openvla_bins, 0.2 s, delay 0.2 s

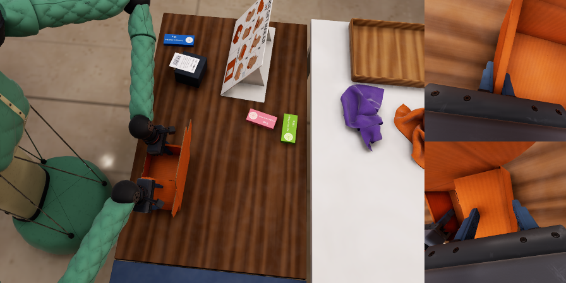R -195 199 1414, 35 17 92, -11 98 -14, 62. L -171 37 1583, 41 43 80, -13 90 -41, 9. Base. Camera 1480, 0 -42 -91

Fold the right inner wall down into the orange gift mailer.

128 128 129 128 128 128 146 128 128 128 128 128 128 0 128 128 128
